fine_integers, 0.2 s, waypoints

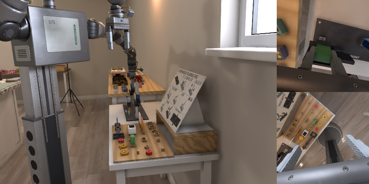R 456 28 508, 0 0 -100, 0 -100 0, 110. L -16 814 168, -1 -1 -100, 63 -77 0, 35. Base. Camera 1091 -810 512, -53 82 -20, 84 54 -4
45602,2831,50832,31408,4,-5,11000,-1631,81378,16772,29557,10535,-191,3512,0,0,0

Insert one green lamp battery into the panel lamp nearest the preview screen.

45580,2747,50840,31414,10,-9,11000,-1580,81347,15467,29625,10625,32,0,-34,2,6
